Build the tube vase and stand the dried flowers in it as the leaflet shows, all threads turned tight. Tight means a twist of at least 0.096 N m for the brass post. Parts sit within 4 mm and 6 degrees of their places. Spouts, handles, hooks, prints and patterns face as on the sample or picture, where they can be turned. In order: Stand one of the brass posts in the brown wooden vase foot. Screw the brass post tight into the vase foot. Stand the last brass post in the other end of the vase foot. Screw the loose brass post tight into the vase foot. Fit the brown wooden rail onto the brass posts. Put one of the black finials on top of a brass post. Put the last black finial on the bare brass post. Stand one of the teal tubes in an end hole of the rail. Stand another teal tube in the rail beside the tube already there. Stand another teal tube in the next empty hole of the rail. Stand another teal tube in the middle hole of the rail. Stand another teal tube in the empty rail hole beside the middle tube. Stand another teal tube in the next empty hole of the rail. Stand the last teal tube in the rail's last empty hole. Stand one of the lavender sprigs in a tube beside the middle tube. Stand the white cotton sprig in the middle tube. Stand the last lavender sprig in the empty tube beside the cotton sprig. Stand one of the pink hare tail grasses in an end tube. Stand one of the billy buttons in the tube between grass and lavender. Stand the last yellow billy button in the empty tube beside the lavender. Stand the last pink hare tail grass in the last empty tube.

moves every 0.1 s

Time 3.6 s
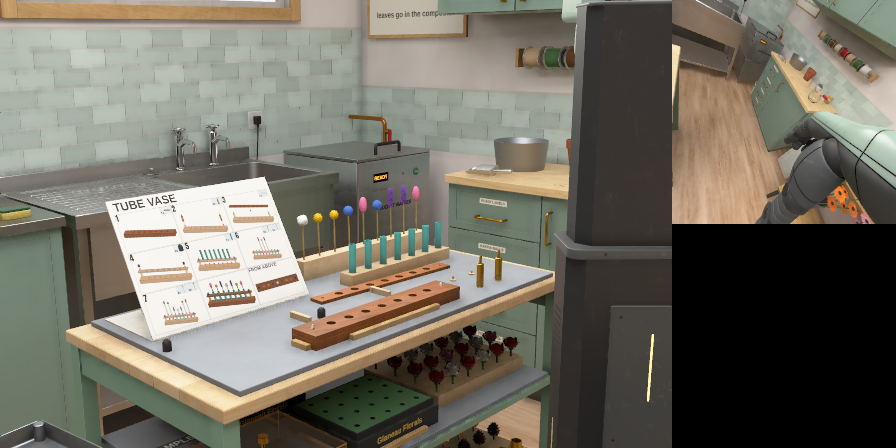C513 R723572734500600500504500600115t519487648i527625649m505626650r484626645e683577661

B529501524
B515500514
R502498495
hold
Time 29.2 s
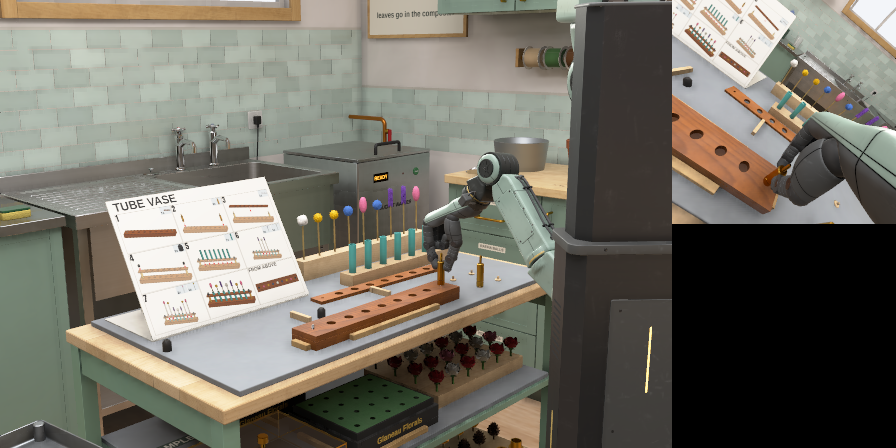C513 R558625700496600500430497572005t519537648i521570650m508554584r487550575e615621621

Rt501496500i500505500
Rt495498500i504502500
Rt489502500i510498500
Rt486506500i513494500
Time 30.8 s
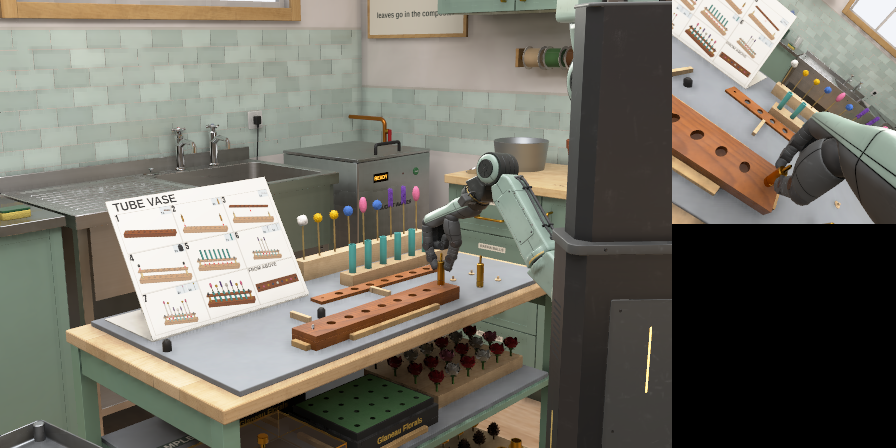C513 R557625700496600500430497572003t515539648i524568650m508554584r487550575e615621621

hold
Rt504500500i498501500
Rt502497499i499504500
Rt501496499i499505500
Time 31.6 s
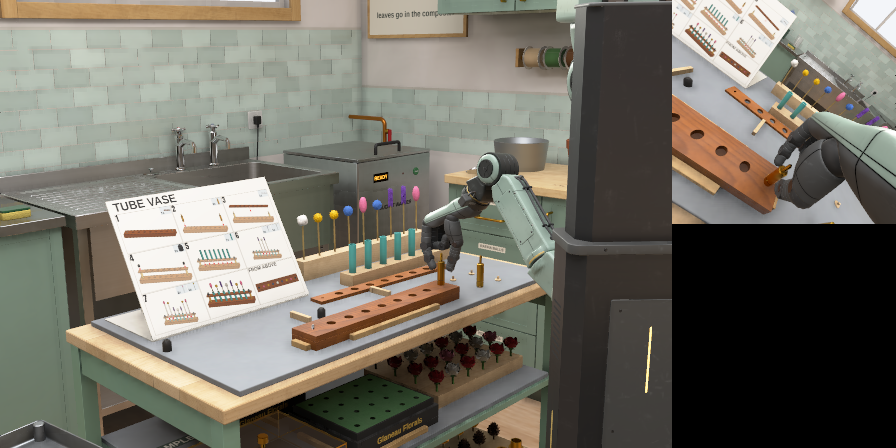C513 R557625700496600500430497572006t509537648i531570650m508554584r487550575e615621621

Rt494509500i506492500
Rt503510499i499490498
Rt510512498i494487496
Rt511512498i493488495
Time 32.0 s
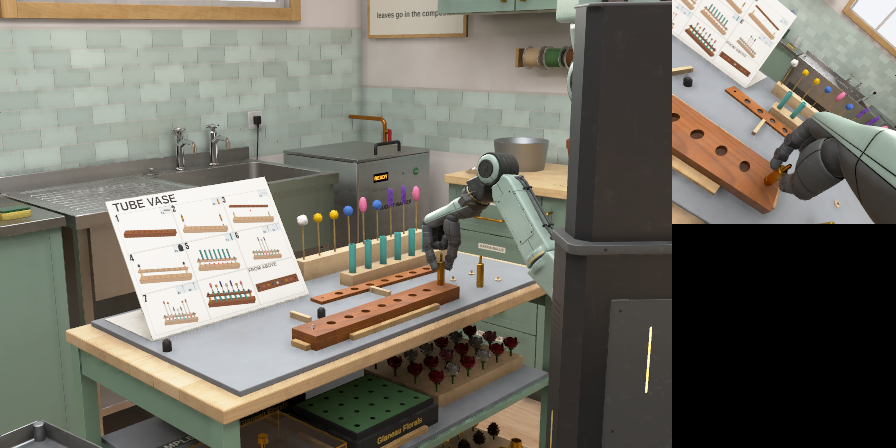C513 R557625700496600500430497572000t508545648i533562650m508554584r487550575e615621621

Rt511507499i495492497
Rt511507499i495492497
Rt513508498i496492496
Ri496491495
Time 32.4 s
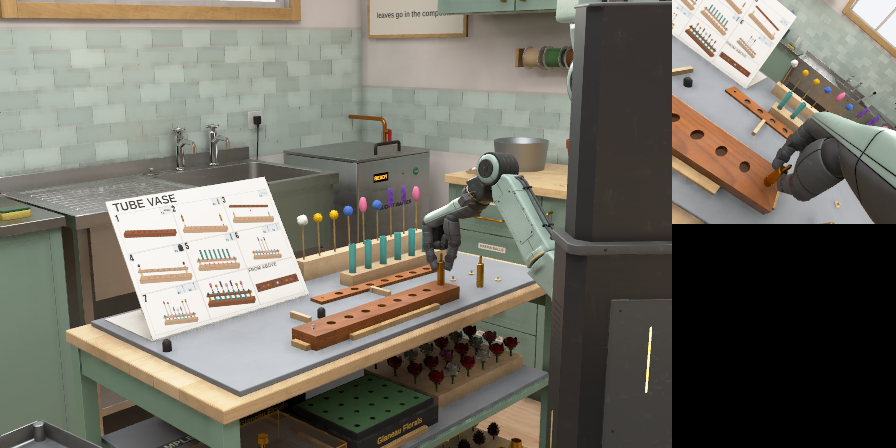C513 R557625700496600500430497572000t510542649i530565650m508554584r487550575e615621621

Rt513510496i496491495
Ri495490495
Rt512512496
Rt511514496
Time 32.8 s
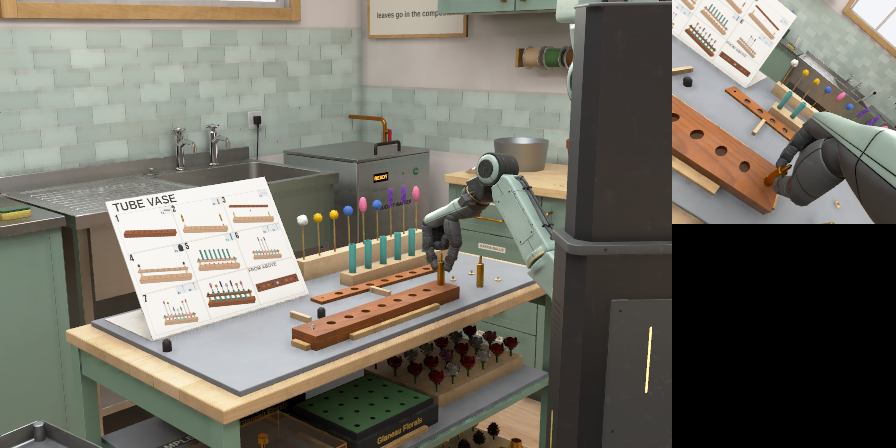C513 R557625700496600500430497572003t517539648i523568650m508554584r487550575e615621621

Ri500487496
Rt503498499i498503500
Rt502495500i498505500
Rt500496500i500505500
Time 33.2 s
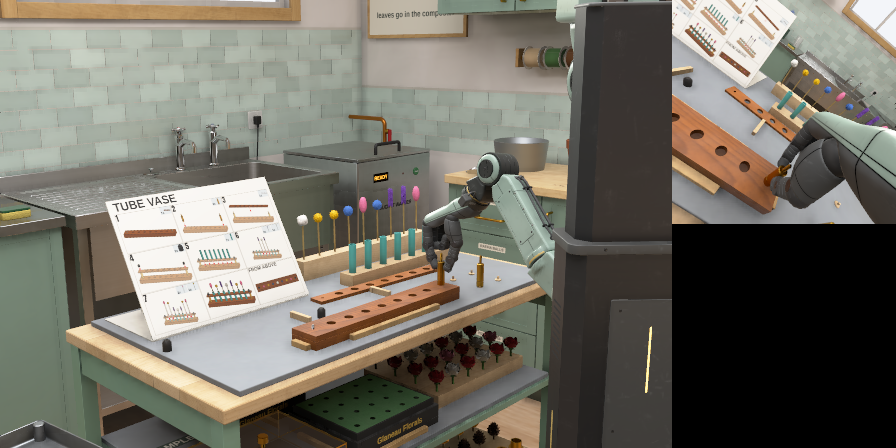C513 R557625700496600500430497572008t520535648i521572650m508554584r487550575e615621621

Rt494499500i505502500
Rt488503500i511497500
Rt486507500i513493500
Rt491508500i509492500
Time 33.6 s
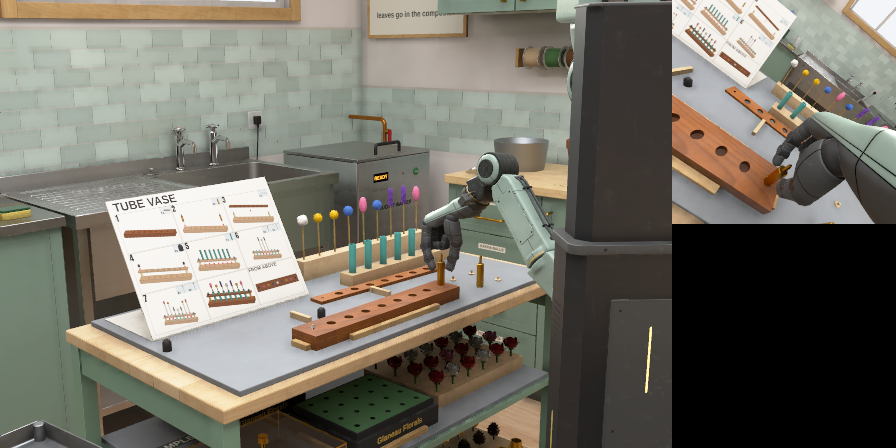C513 R557625700496600500430497572004t507539649i534569650m508554584r487550575e615621621

Rt499509499i501491498
Rt508512499i495489497
Rt511512498i493487496
Rt512507499i495492497
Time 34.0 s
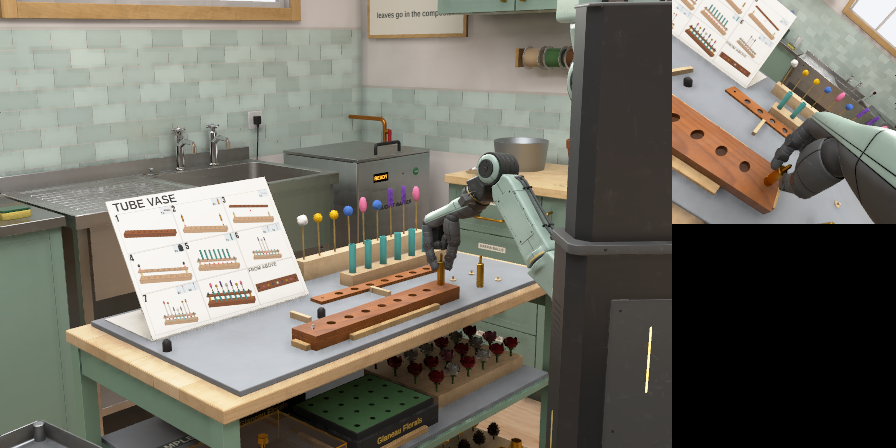C513 R557625700496600500430497572000t508545648i532562650m508554584r487550575e615621621

hold
Rt512508498i496492496
Rt512509498i496492496
Rt512510497i495491496
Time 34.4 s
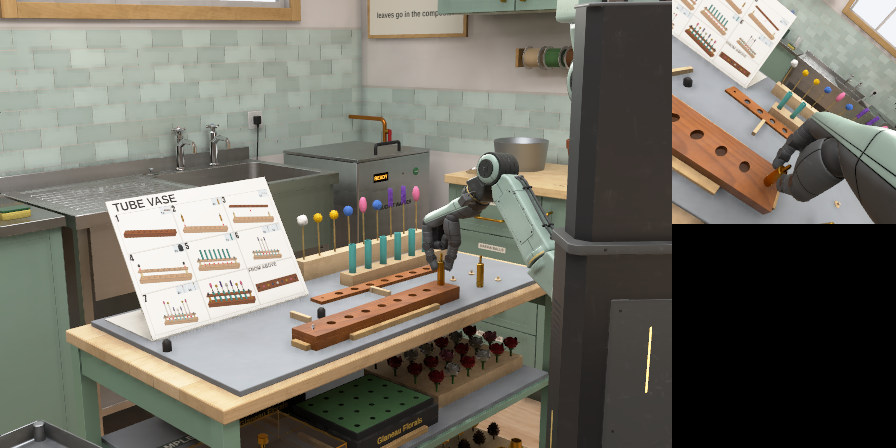C513 R557625700496600500430497572000t511541649i529565650m508554584r487550575e615621621

Rt512511496i495490495
Rt512512496i496489495
Rt512514495
hold
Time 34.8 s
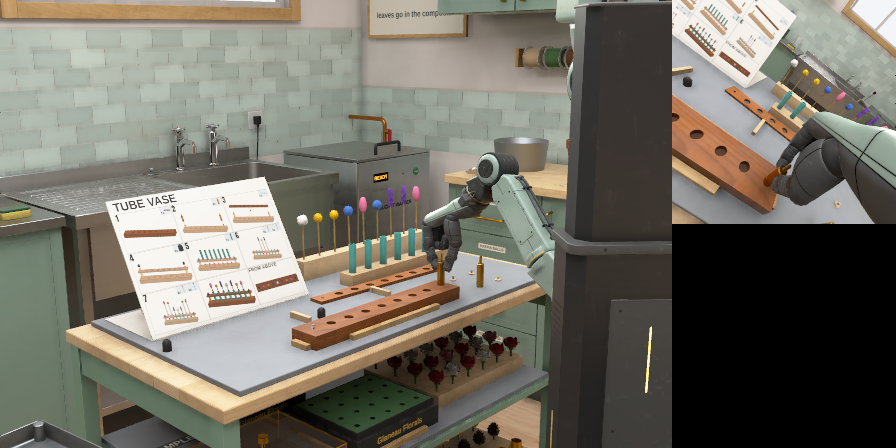C513 R557625700496600500430497572003t517538649i523568650m508554584r487550575e615621621

Rt504499499i499502500
Rt502496500i499505500
Rt501496500
Rt496498500i503503500
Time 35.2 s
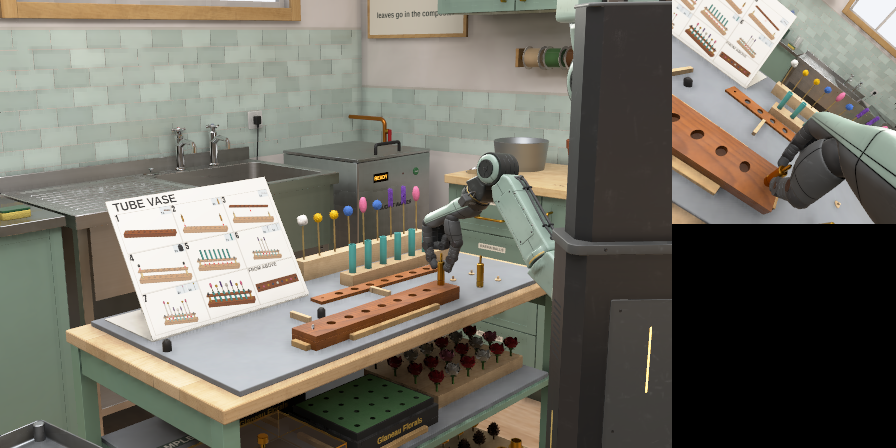C513 R557625700496600500430497572009t520535648i522572650m508554584r487550575e615621621

R500500500t490501500i509499500
Rt486506500i512495500
Rt488508500i511493500
Rt495509499i504492499
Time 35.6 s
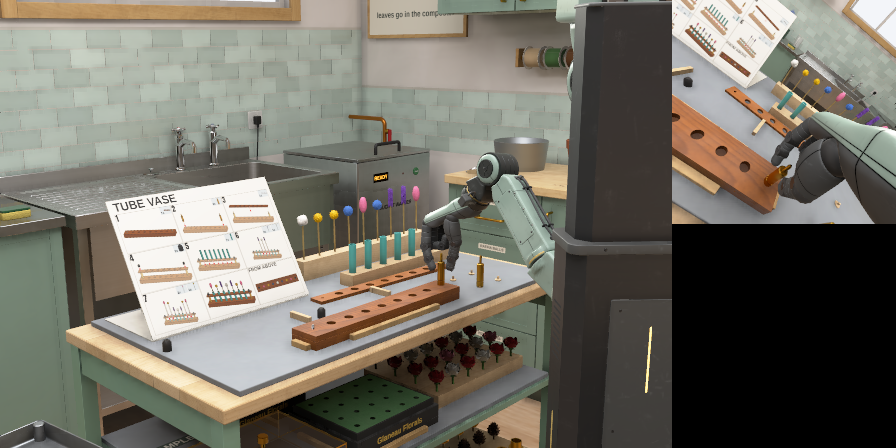C513 R557625700496600500430497572001t505540649i535568650m508554584r487550575e615621621

Rt504510499i497489498
Rt510512498i493487496
Rt513508499i495491497
Ri496492497
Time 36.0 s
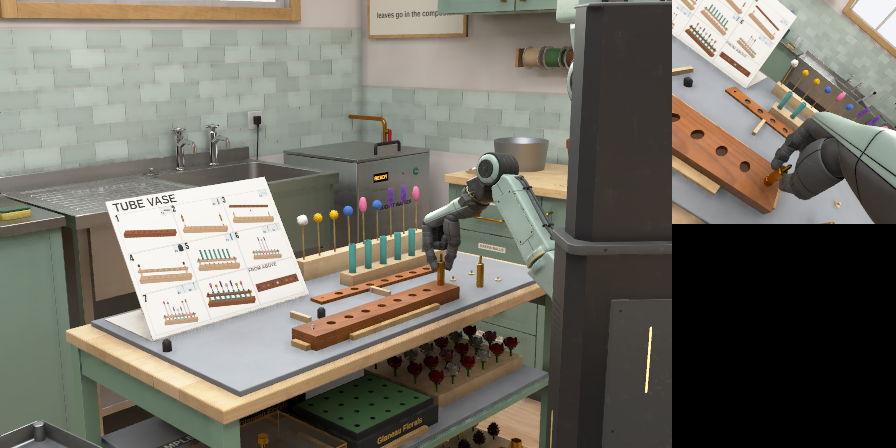C513 R557625700496600500430497572000t508544648i532563650m508554584r487550575e615621621

Rt512507499i496492497
Rt512508498i496492496
Rt512509497i495491495
Rt512510496i495490495
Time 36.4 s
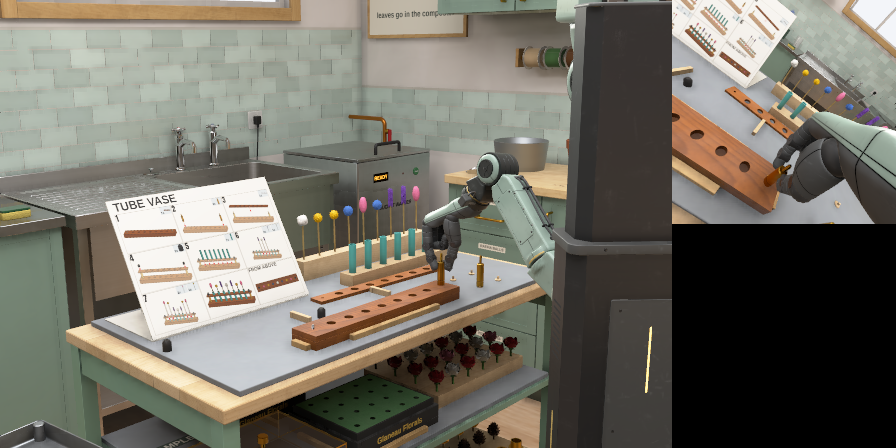C513 R557625700496600500430497572000t511541648i528566650m508554584r487550575e615621621

Rt513512496
Ri497488495
Rt511514496
Rt505500500i498501500
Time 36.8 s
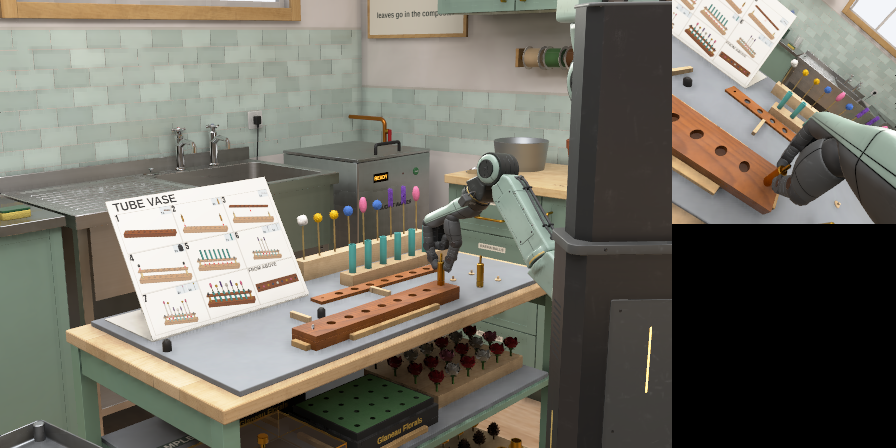C513 R557625700496600500430497572004t518538649i522568650m508554584r487550575e615621621

Rt503497499i499503500
Rt502496499i500505500
Rt499497499i501503499
Rt493500500i507501500
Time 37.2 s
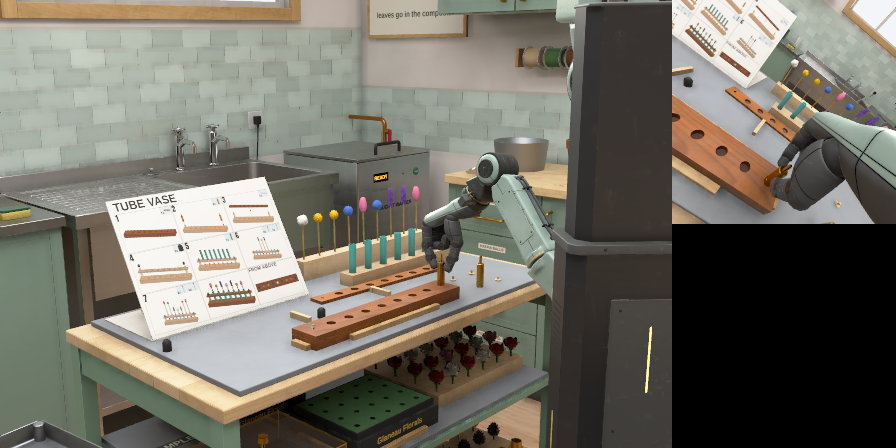C513 R557625699496600500430497572009t520535648i522572650m508554584r487550575e615621621

Rt487504500i511497500
Rt486508500i512493500
Rt492508500i507492500
Rt501510500i500491499
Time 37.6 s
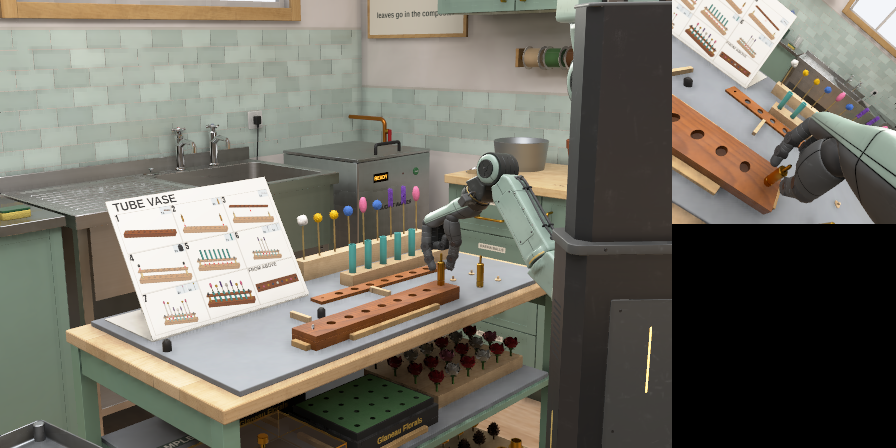C513 R557625700496600500430497572000t505542648i535566650m508554584r487550575e615621621

Rt509512499i495488497
Rt511512498i493487495
Rt512507499i495492497
hold
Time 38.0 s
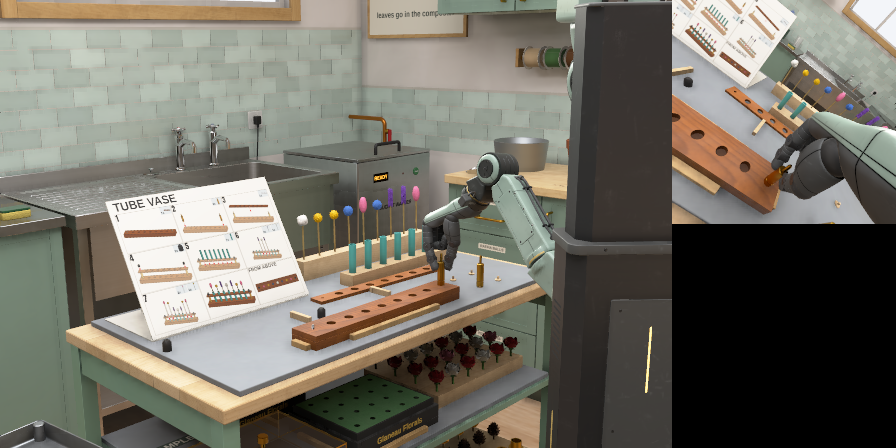C513 R557625699496600500430497572000t508544648i531563650m508554584r487550575e615621621

Rt512507498i496492496
Rt513509497
Ri495491495
Rt513511496
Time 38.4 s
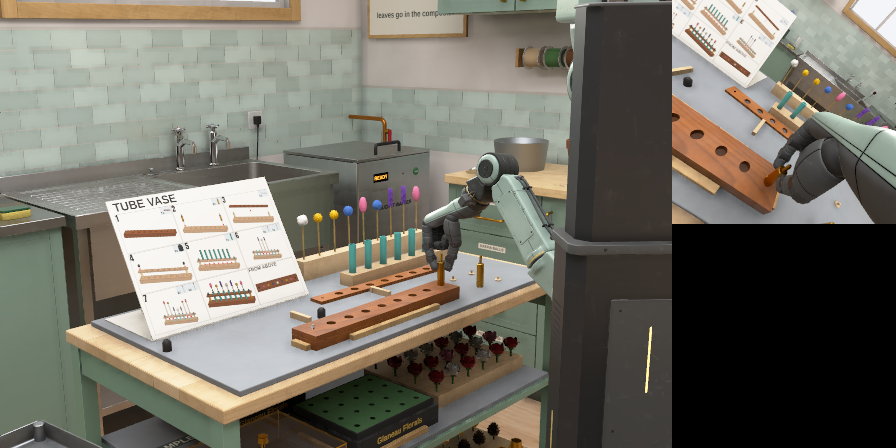C513 R557625700496600500430497572000t512541648i528566650m508554584r487550575e615621621

Rt512512496i496489495
Rt512514495
hold
Rt503499500i498502500
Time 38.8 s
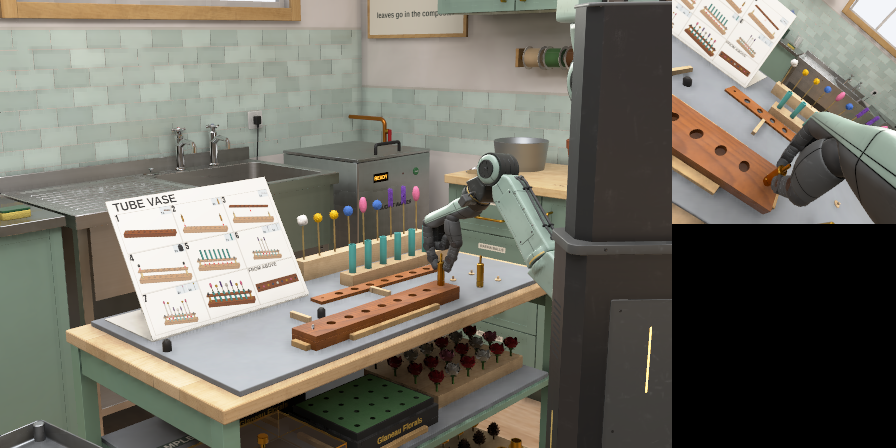C513 R558625700496600500430497572004t519538648i522568650m508554584r487550575e615621621

Rt502496500i499505500
Rt500496500
Rt495498500i504502500
Rt489502500i510498500
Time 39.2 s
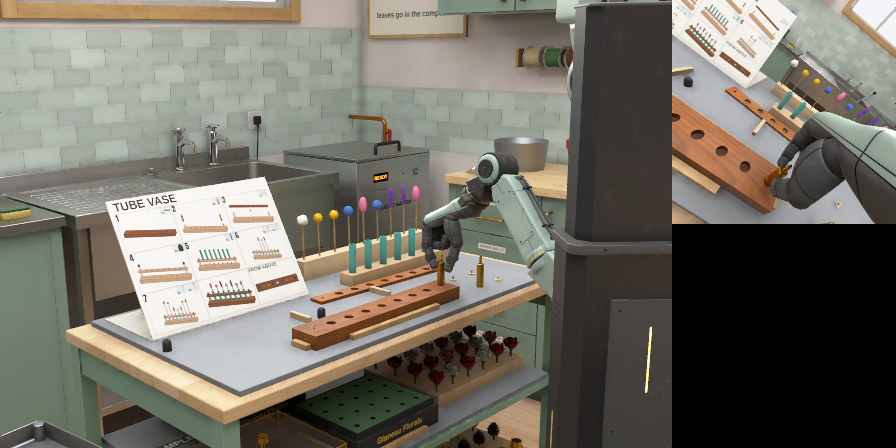C513 R557625699496600500430497572010t517534648i524573650m508554584r487550575e615621620

Rt486506500i513494500
Rt490508500i510493500
Rt498509499i503492499
Rt506511499i496489497
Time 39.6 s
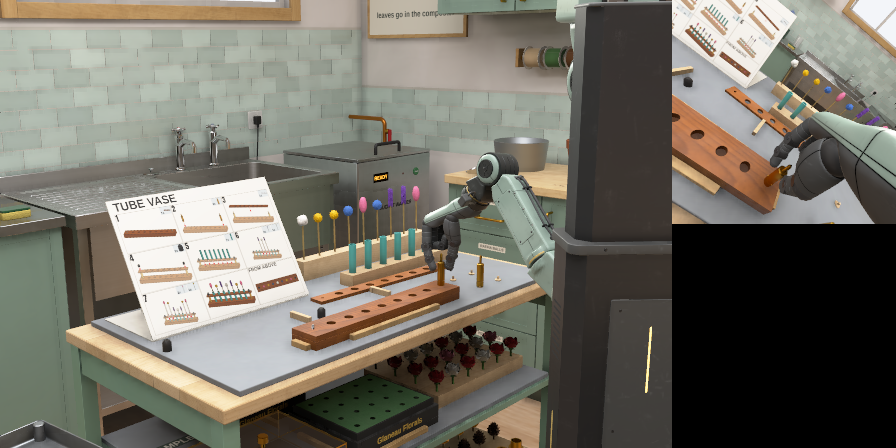C513 R557625699496600500430497572000t506543648i535564650m508554584r487550575e615621621

Rt511512498i493487496
Rt512508499i495491497
Ri496492497
R500501500t512508498i496492496
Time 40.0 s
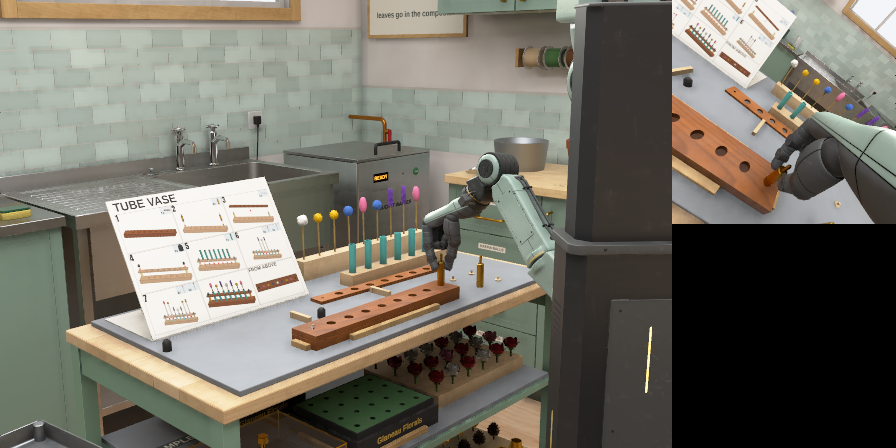C513 R557625700496600500430497572000t509543649i532563650m508554584r487550575e615621621

Rt512509498i495492496
Rt512510497
Rt512511496i495490495
Rt513512496i496489495
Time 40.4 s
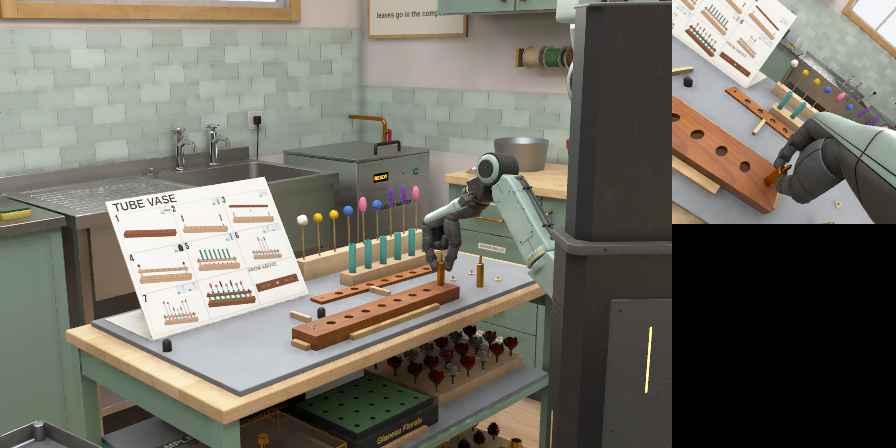C513 R557625700496600500430497572001t513540648i526567650m508554584r487550575e615621620

Ri497488495
Rt511514496
Rt505500499i498501500
Rt503497499i499504500
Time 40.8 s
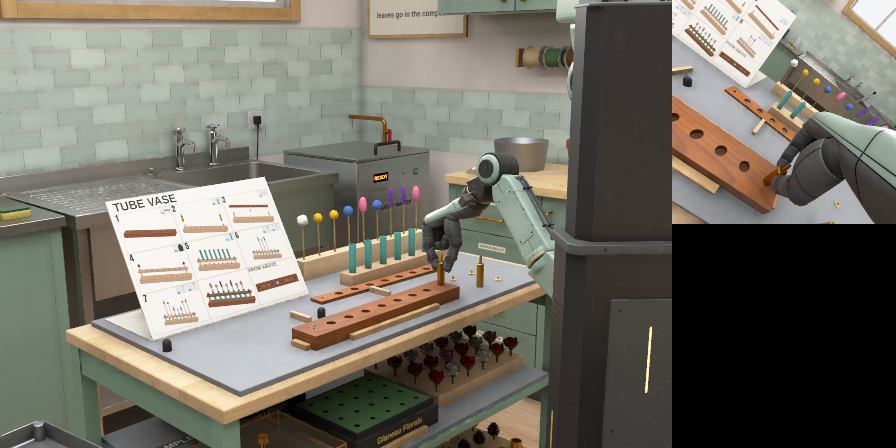C513 R557625700496600500430497572005t519537649i522569650m508554584r487550575e615621620

Rt502496500i499505500
Rt498497500i502503500
Rt491500500i508500500
Rt486505500i512495500
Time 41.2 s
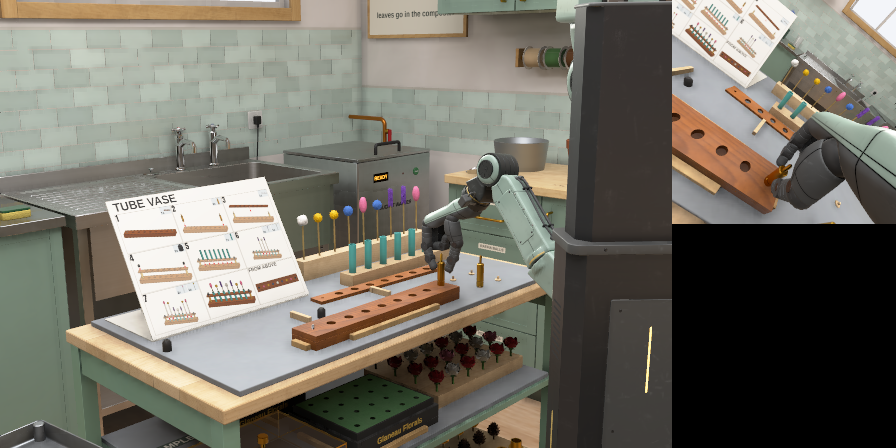C513 R557625699496600500430497572010t517534648i525573650m508554584r487550575e615621620

Rt487508500i512493500
Rt494509500i506492499
Rt503510499i498490498
Rt510512498i494487496
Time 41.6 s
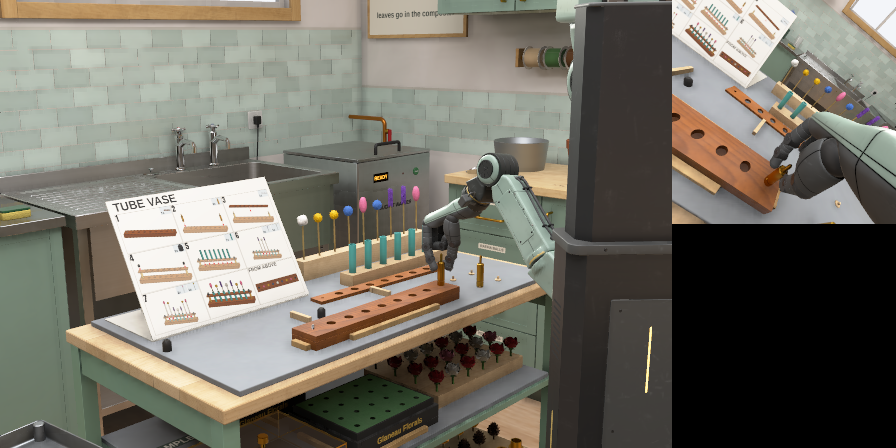C513 R557625699496600500430497572000t507544648i534562649m508554584r487550575e615621620

Rt511512498i493488496
Rt511507499i495492497
Rt512507499
Rt512508498i496492496
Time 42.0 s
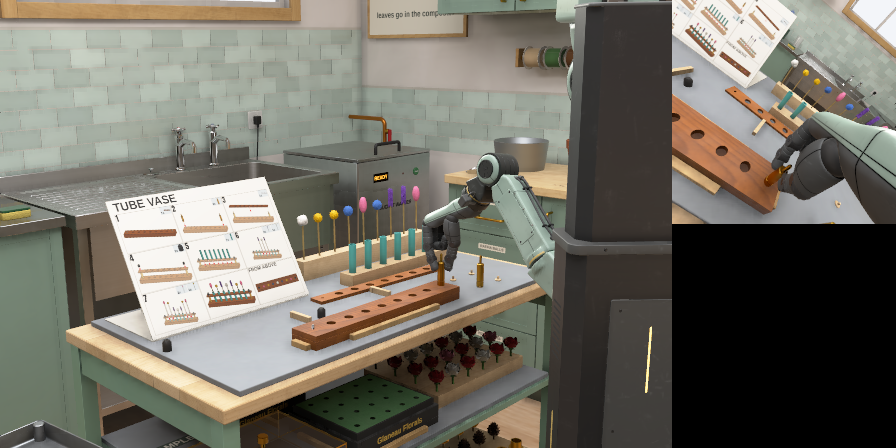C513 R557625699496600500430497572000t509543649i531563650m508554584r487550575e615621620

Rt512509497
Rt512510496i495491495
Rt512511496
Rt512512496i496489495
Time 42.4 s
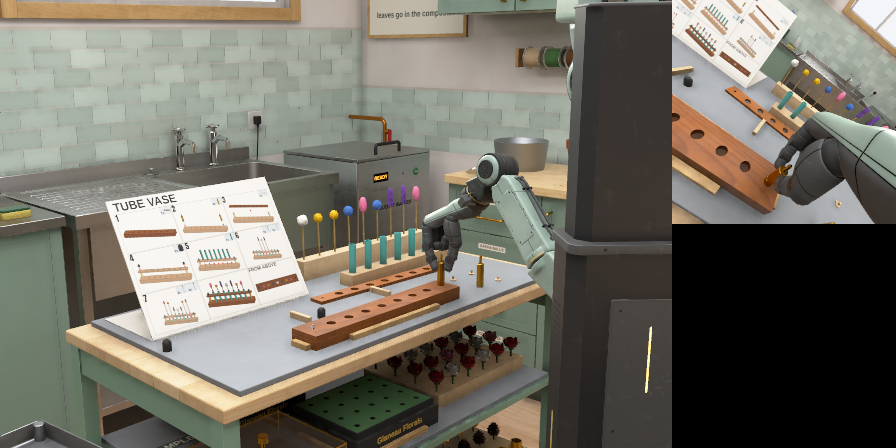C513 R557625700496600500430497572002t513539648i526567650m508554584r487550575e615621620

hold
Rt510514496i499488496
Rt501498500i499503500
Rt499496500i500505500
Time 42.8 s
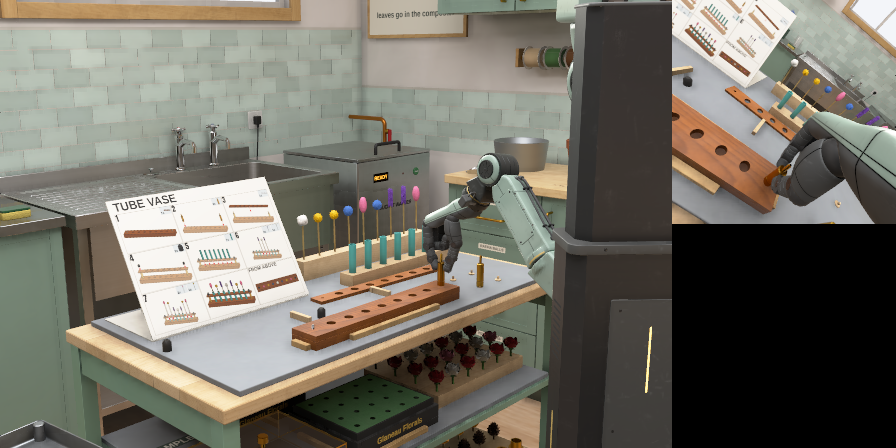C513 R557625700496600500430497572004t518538649i523569650m508554584r487550575e615621620

Rt497496500i502504500
Rt494499500i506501500
Rt490503500i510497500
Rt489507500i511494500
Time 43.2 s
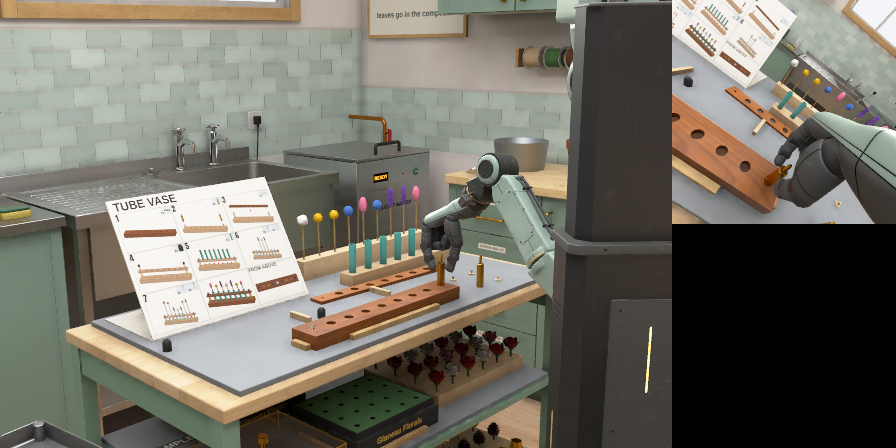C513 R557625699496600500430497572007t510536649i531571650m508554584r487550575e615621620

Rt493508499i507493499
Rt500509499i500492498
Rt508511499i495489497
Rt511512498i493487496
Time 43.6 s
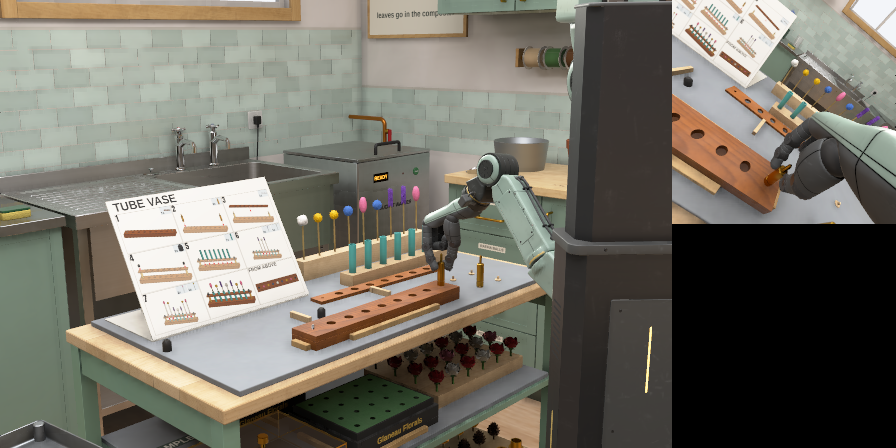C513 R557625699496600500430497572000t507545648i533562649m508554584r487550575e615621620

Rt512507500i495492498
Rt511507499
Rt511507499i497492497
hold
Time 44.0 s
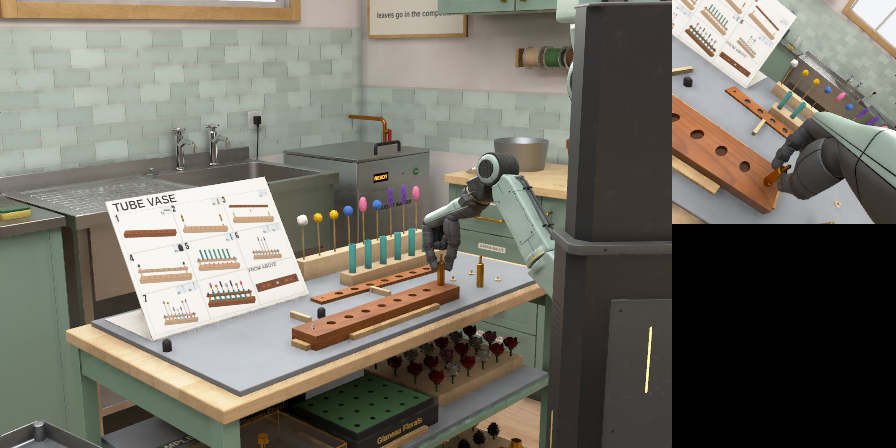C513 R557625700496600500430497572000t509543649i531564650m508554584r487550575e615621620

Rt510509498
hold
Rt510509498i497491496
hold
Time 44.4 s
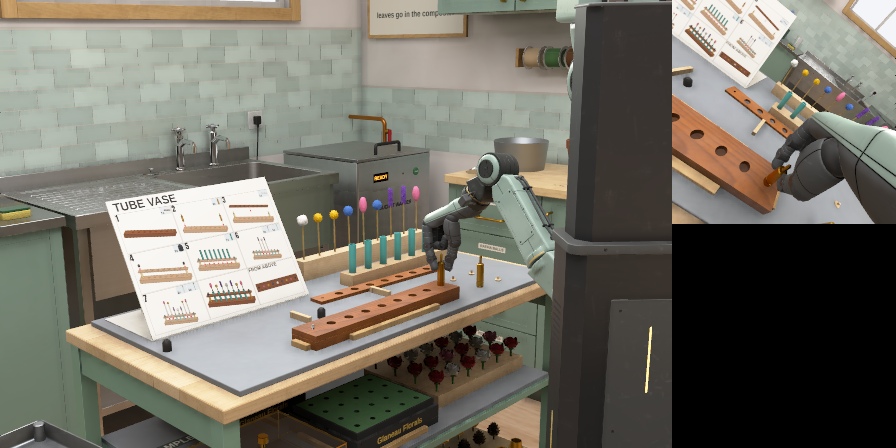C513 R557625700496600500430497572000t510542649i531564650m508554584r487550575e615621620

hold
Rt506511498
Rt501505499i500497498
Rt497499500i503503500
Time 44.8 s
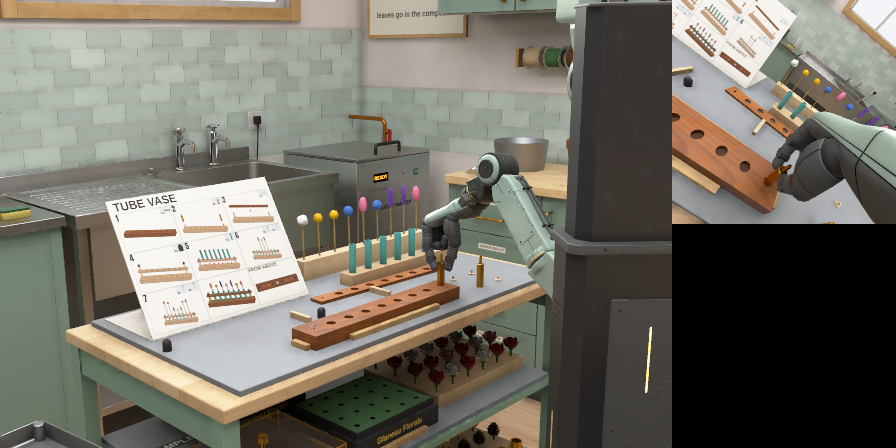C513 R557625700496600500430497572000t510542649i530565650m508554584r487550575e615621620

Rt497497500i503504500
Rt501495500i500505500
Rt506494500i494506500
Rt510494500i491505500
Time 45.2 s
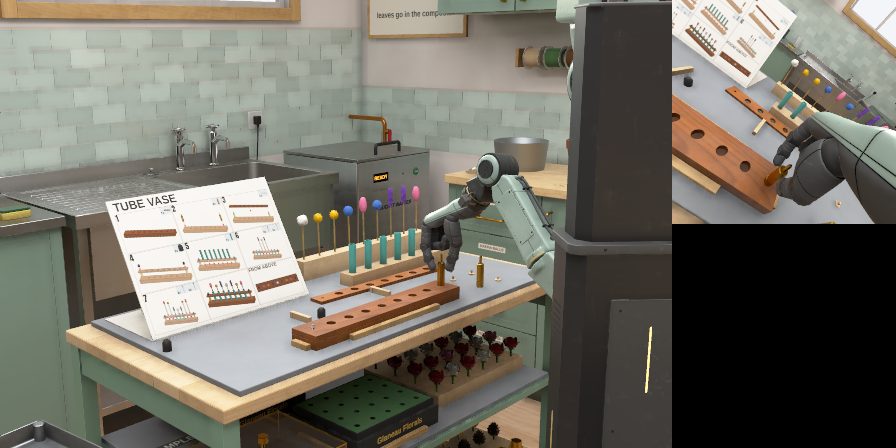C513 R557625699496600500430497572005t510538649i531570650m508554584r487550575e615621620

Rt501500500i499500500
Rt500501500i500501500m500499501r500500501
Rt504501500i495504500m500499505r500498504
Rm500499505r500498505
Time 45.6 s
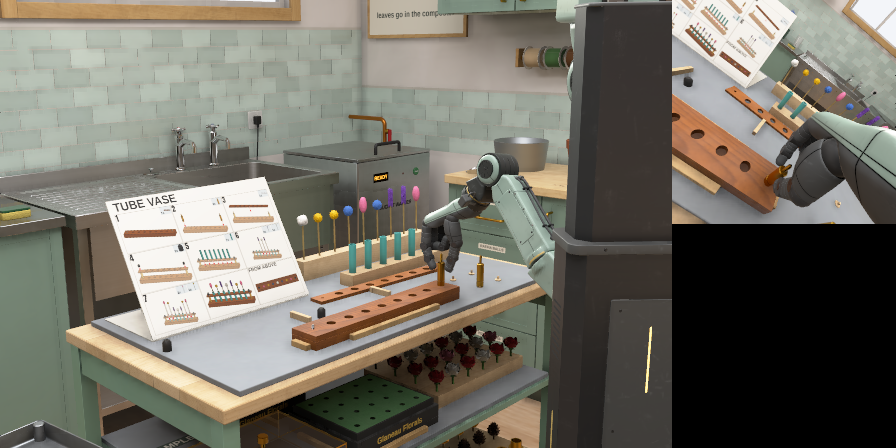C513 R557625699496600500430497572008t516536649i524575650m508553587r487549577e615621620

hold
R500500499502500500500t502500500
R501500498504500500500i499500500
hold
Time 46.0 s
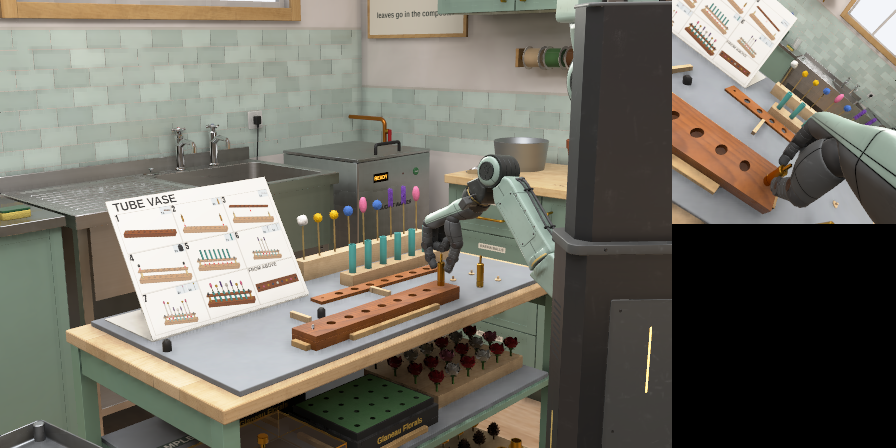C513 R558625699496600504431495572009t519536649i521577650m508553589r487548580e616621618

hold
hold
hold
hold
Rt500502500i500498500
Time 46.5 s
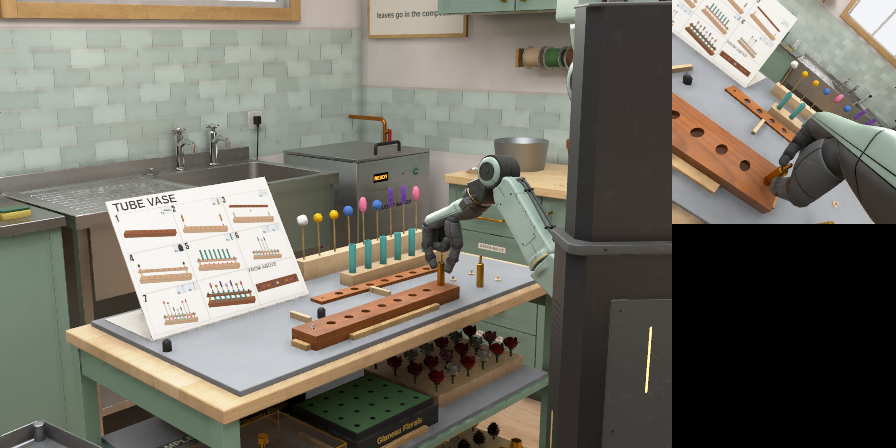C513 R558625699496600504430495572009t519536649i521576650m508553589r487548580e616621618

Rt500505500i500496500
Ri500496500
Rt500502500i500495500
Rt500499500i500495500
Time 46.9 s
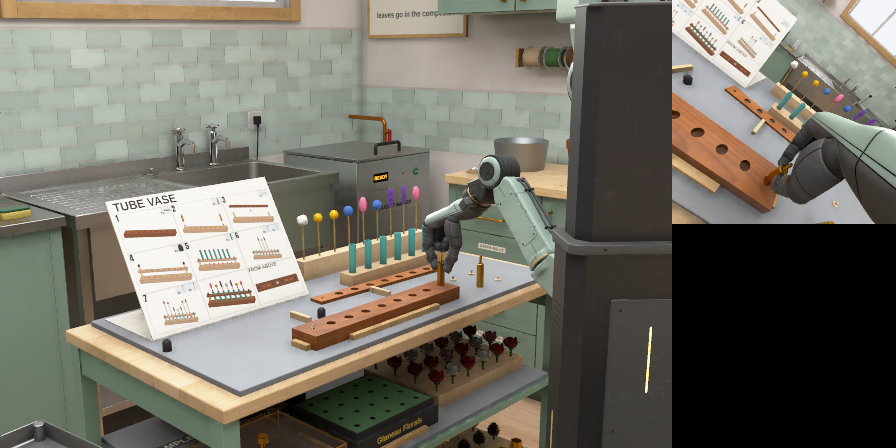C513 R558625699496600504430495572005t519539649i521572650m508553589r487548580e616621618

Rt500502500i500499500
Rt501508498i501495498m500500499r500500499
Rt502514496i502490496m500500496r500500496
Rt501516495i502487495
Rm500500496r500500496
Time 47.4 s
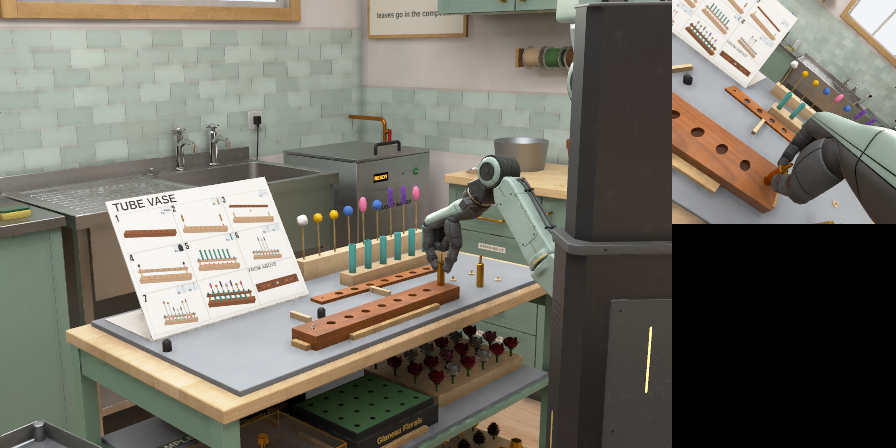C513 R558625699496600504430495572003t519540649i521571650m508553586r487548576e616621618

Rm500500496r500500497
Rm500500496r500500497
Rt502514496m500500496r500501497
Rm500500496r500501497
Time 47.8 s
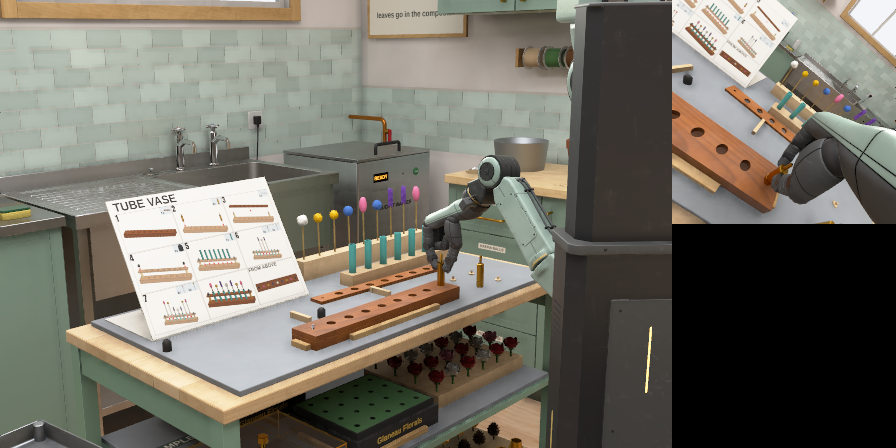C513 R558625699496600504430495572003t519540649i521571650m508553581r487549573e616621618

hold
Rm500500497r500501497
Rm500501497r500501497
hold
